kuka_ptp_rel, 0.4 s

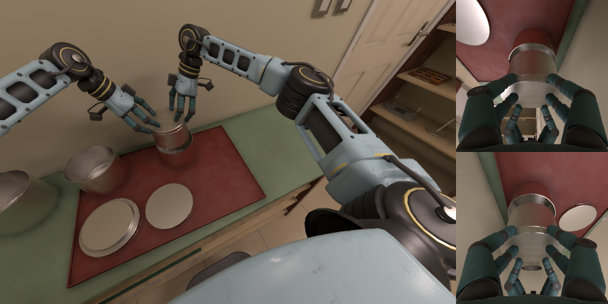R joints 91 24 -80 59 -74 85 36, 600 -79 219, 0 42 -91, -100 1 0, 45, tips 19 -31 131, 19 30 131, -19 31 131, -19 -31 131. L joints 97 15 -92 54 -63 77 37, 600 20 218, 0 -46 -89, 100 1 0, 46, tips 19 31 131, 19 -31 131, -19 -31 131, -19 31 131. Torso joints 672. Base. Camera 125 -26 565, 56 -28 -78, -45 -89 1

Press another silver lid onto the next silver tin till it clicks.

R: PTP_REL {A1 0.20, A2 -0.81, A3 -0.17, A4 -0.42, A5 -0.19, A6 0.00, A7 0.40}
R: GRIP(30.0)
L: PTP_REL {A1 -0.12, A2 0.91, A3 0.12, A4 0.62, A5 0.12, A6 -0.04, A7 -0.32}
L: GRIP(30.4)
SET_base({forward 0.1, left -1.5, turn_left -0.08})
